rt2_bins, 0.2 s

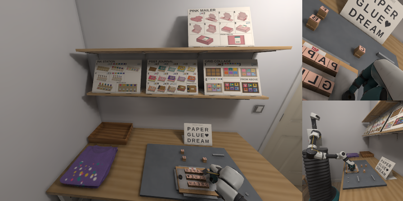R 373 -508 58, 1 -1 -100, 87 -49 1, 7, tips 13 33 124, 15 64 125, 7 45 62, -10 43 56, -22 41 51. Base. Camera 78 -29 757, 90 -24 -37, -26 -96 0

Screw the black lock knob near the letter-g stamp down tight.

0 128 128 128 128 129 110 255 128 128 128 128 128 128 128 128 128 128 128 128 128 128 128 128 128 128
